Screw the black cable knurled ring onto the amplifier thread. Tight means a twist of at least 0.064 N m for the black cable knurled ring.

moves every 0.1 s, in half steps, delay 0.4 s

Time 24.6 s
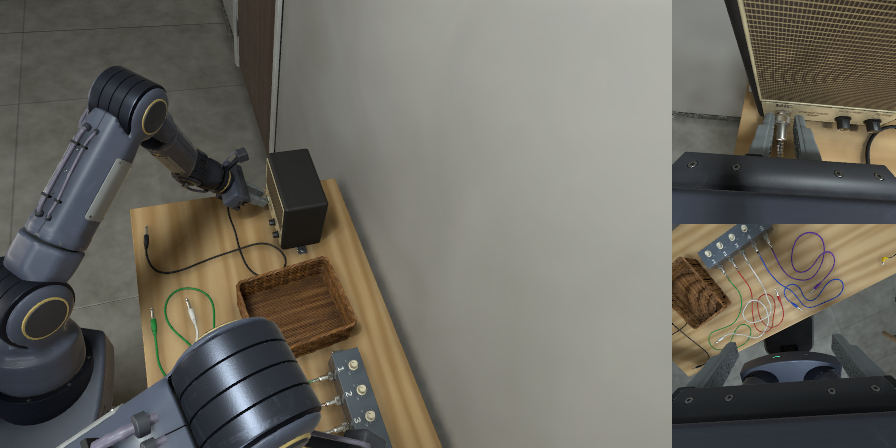C555 R497629266500600500489500401110e435601229 L491743434569570521530500404022e440631390

L501470486
L499444494
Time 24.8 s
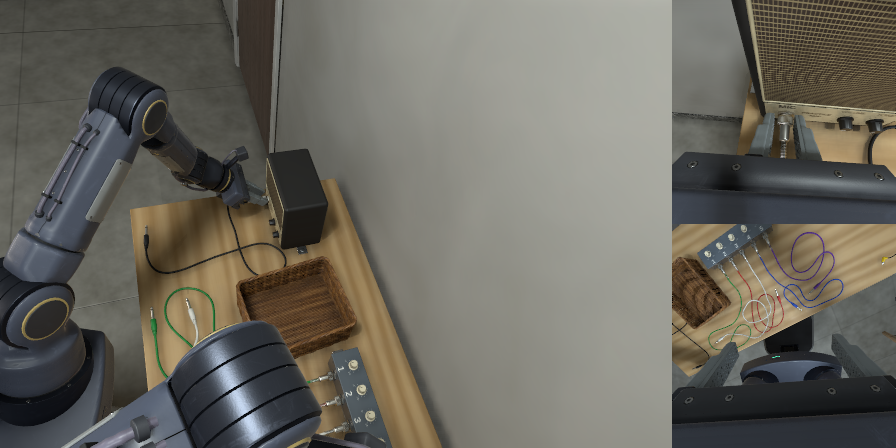C555 R497629266500600500489500401110e435601229 L491745435569569520529499404022e440633391

L499452503
L496484509
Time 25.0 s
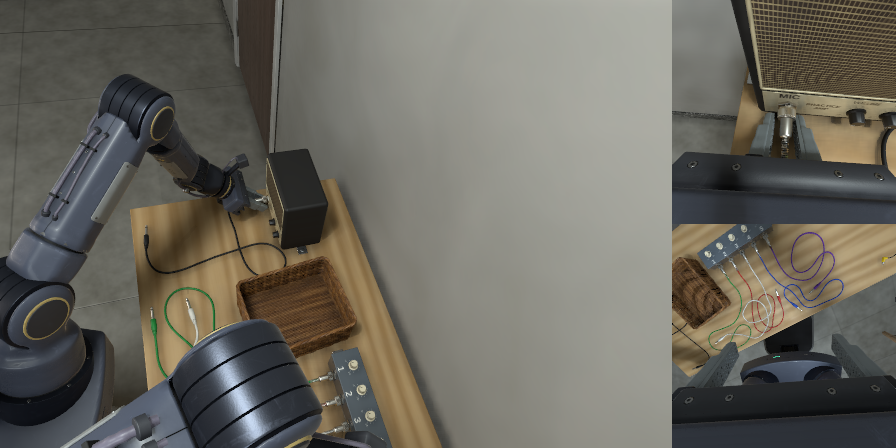C555 R497629266500600500489500401110e435601229 L491749435569570520529499404022e441637393

L495526512
L497552504
